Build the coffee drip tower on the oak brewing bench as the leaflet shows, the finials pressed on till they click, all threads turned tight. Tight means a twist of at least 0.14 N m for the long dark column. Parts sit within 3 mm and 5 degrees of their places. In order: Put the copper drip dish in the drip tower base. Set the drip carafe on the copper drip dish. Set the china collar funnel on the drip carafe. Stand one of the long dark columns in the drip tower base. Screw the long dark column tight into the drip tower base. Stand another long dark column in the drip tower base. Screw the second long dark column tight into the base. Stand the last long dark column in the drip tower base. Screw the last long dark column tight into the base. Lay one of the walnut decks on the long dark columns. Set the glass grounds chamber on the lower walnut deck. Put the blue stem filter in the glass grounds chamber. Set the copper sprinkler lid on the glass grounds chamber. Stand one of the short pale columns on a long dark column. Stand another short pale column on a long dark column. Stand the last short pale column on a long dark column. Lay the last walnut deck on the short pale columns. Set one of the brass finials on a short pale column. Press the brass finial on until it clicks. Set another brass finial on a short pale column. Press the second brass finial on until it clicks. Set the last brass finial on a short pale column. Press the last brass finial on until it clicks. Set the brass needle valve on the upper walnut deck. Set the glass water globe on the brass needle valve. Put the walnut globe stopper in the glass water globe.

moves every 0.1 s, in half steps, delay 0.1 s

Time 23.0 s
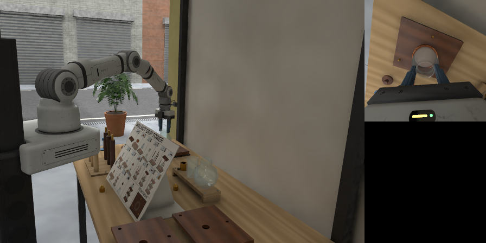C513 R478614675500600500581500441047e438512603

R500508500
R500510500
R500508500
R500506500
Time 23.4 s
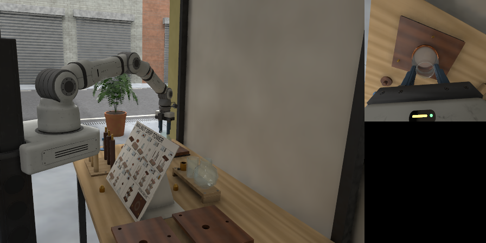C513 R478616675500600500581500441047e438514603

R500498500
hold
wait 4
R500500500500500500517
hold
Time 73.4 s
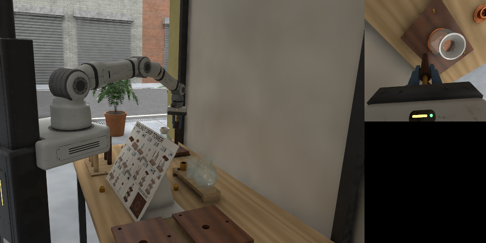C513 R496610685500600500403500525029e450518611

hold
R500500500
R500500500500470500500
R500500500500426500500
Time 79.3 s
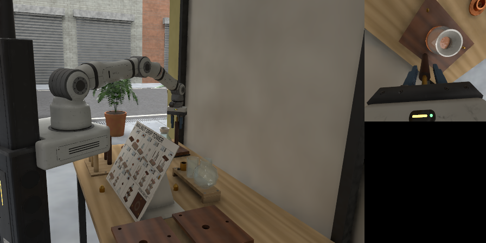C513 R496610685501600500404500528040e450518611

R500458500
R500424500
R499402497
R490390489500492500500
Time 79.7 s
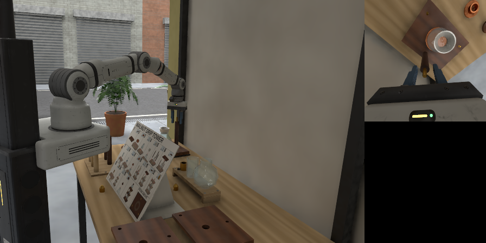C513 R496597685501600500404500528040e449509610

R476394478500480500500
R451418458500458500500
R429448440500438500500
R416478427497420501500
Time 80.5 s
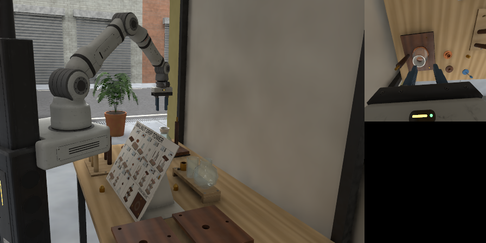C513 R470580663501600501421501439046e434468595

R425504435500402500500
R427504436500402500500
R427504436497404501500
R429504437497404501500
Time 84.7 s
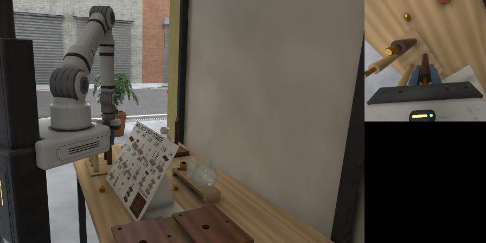C513 R412616612500600501600500491023e410465600

R502460504500498500500
R509436515500488500500
R521424534500474500500
R535434562500450500500
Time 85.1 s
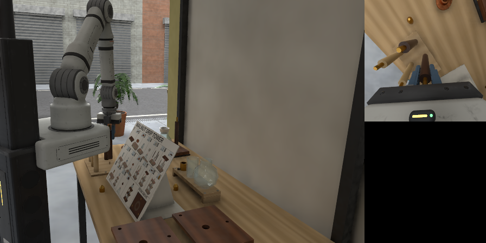C513 R414607614500600501600500497023e410459595

R547458583500430500500
R551478593500416500500
R551488593500408500500
R549490587501406498500
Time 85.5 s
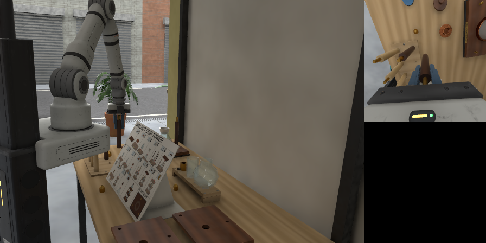C513 R424598633500600500585500553023e414457591

R549490584501406498500
R546492581500406500500
R545492580500406500500
R545492580500406500500
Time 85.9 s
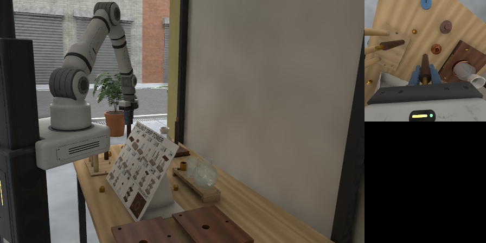C513 R433597648500600500541500591023e417462595

R545490582501404498500
R547490583503404499500
R549490584502406501500
R551492588500406500500
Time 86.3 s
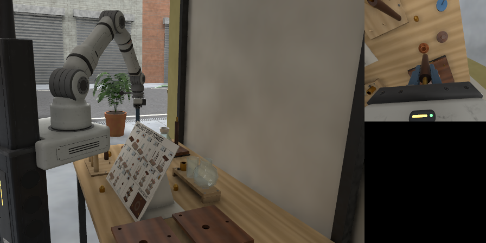C513 R442595665500600500475500597023e421469601

R551498593500410500500
R546516585500422500500
R539532569502440501500
R529536548503460499500
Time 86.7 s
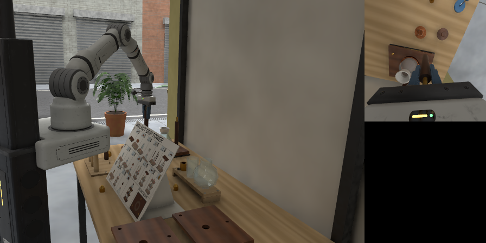C513 R453597684500600499422501563023e427487611

R517528529503476499500
R506514513
hold
hold
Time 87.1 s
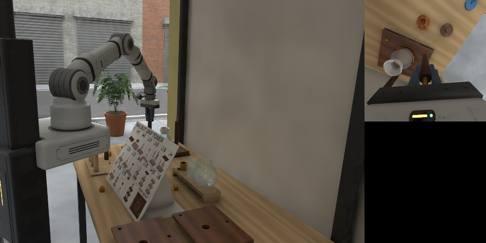C513 R455601688501600501416500554023e429493614

hold
R500500500
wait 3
R500500500
R502504501
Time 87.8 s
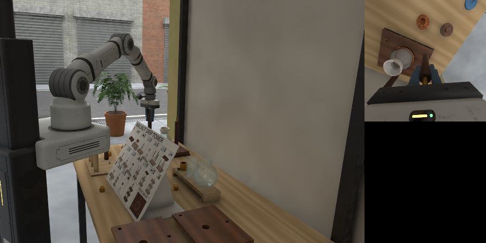C513 R455601688501600501416500555023e429493614

R502508504
R504512505
R504510505
R502510504
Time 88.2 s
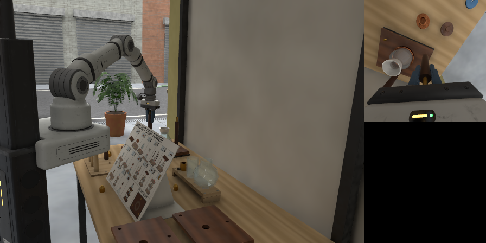C513 R456603689500600500416500555023e429495614

R502508504
R502510504
R502510504
R502510504
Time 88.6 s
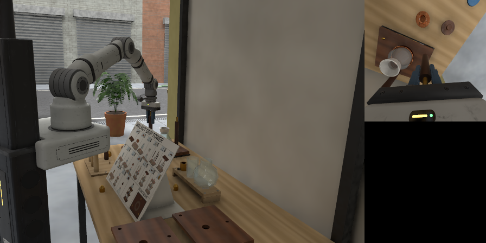C513 R457605690501600500416500555023e430497615

R501510503
R502510501
R500512500
R500512500
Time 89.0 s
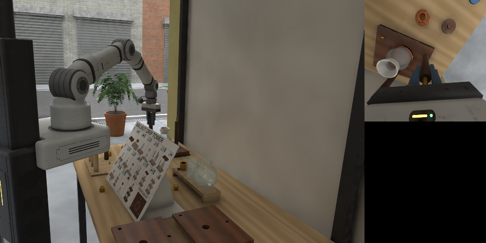C513 R457607691500600500416500555023e430499616

R500512500
R500510500
R500508500
R500498500
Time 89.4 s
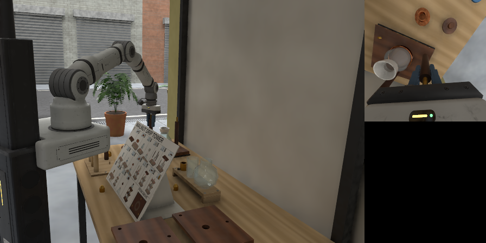C513 R457610691500600500416500555023e430501617

hold
hold
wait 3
R500500500
R500500500500508500500
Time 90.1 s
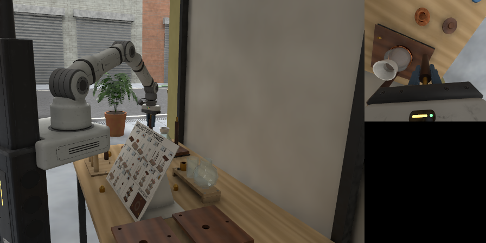C513 R457610691500600500416500555023e430501617

R500500500500546500500
R500500500500588500500
R500500500501612498500
R500500500501618498500
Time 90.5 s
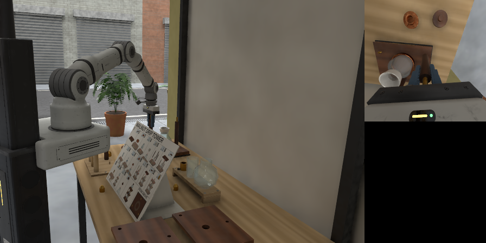C513 R457610691500600500454500589023e430501617

R500500500500618500500
R499500502500618500500
R499500502500618500500
R500500500500618500500
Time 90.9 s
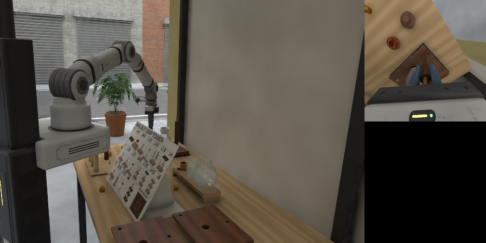C513 R457610691500600500535500594023e430501617

R499500502501618498500
R499500502501618498500
R499500502501618498500
R499500502500618500500
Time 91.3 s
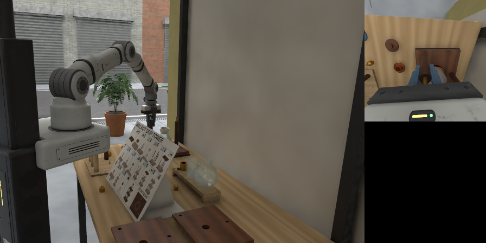C513 R457610691501600500593499537023e430501617

R499498502500618500500
R499498502501618498500
R499498502501618498500
R500498500501618498500
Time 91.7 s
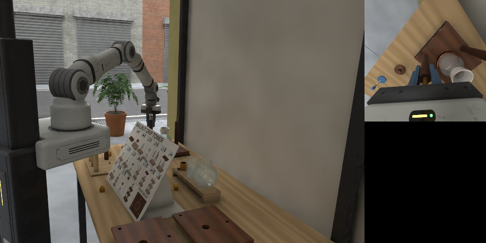C513 R457610691500600500594500465023e430501617

R500498500501618498500
R500498500501618498500
R500498500501618498500
R500498500501618498500
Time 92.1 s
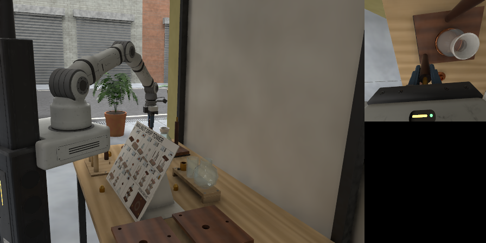C513 R457610691500600500527500404023e430501617

R500498500501618498500
R500498500501618498500
R500498500500618500500
R500498500500618500500
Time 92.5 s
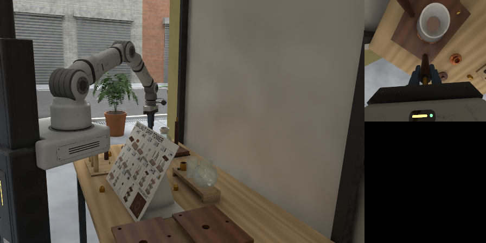C513 R457610691500600500447500415023e430501617

R500498500501618498500
R500498500501618498500
R500498500501618498500
R500498500500610500510
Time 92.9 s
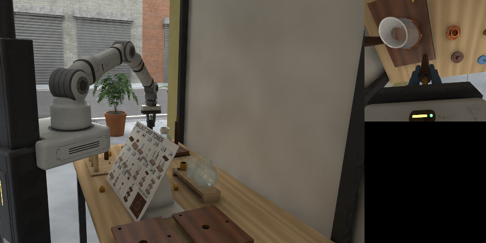C513 R457610691500600500402500482023e430501617

R500498500500572500508
hold
hold
R498500499500492500500
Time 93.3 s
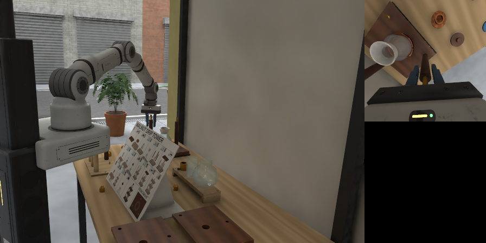C513 R457610691500600500401500514031e430501617

R500500500500454500500
R500500500500410500500
R500500500500386500500
R498500499500382500500
